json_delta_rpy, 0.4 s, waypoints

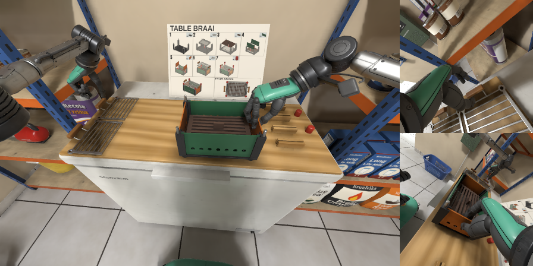R 504 -119 101, -5 13 -99, 2 99 13, 0, tips 14 37 124, 25 51 126, 7 53 125, -10 43 56, -22 42 51. L 656 484 76, -1 -4 -100, 0 -100 4, 48, tips 15 -15 124, 24 -78 125, 7 -78 125, -10 -40 66, -21 -39 59. Base. Head 5 36. Camera 163 9 400, 69 8 -72, 9 -100 -2

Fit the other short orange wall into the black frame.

{"right": {"position": {"x": 0.2, "y": -0.2, "z": 19.6}, "rotation": {"roll": -0.1, "pitch": 0.1, "yaw": -1.5}, "grip": 0.15, "thumb": {"thumb_x": -0.1, "thumb_y": -7.9, "thumb_z": 0.0}, "index": {"index_x": -0.6, "index_y": 15.3, "index_z": 0.0}, "middle": {"middle_x": -0.4, "middle_y": 8.9, "middle_z": -0.1}, "ring": {"ring_x": 0.0, "ring_y": -1.0, "ring_z": 4.0}, "little": {"little_x": 1.0, "little_y": -2.0, "little_z": 2.0}}, "left": {"position": {"x": 0.1, "y": -0.2, "z": 0.3}, "thumb": {"thumb_x": 0.1, "thumb_y": -0.1, "thumb_z": 0.0}, "index": {"index_x": -0.1, "index_y": -0.5, "index_z": -0.4}, "middle": {"middle_x": 0.0, "middle_y": 0.1, "middle_z": -0.1}, "ring": {"ring_x": 0.0, "ring_y": -0.2, "ring_z": 0.1}, "little": {"little_x": 0.3, "little_y": 0.0, "little_z": 0.0}}, "base": {"forward": 0.0, "left": -0.1, "turn_left": 0.0}}
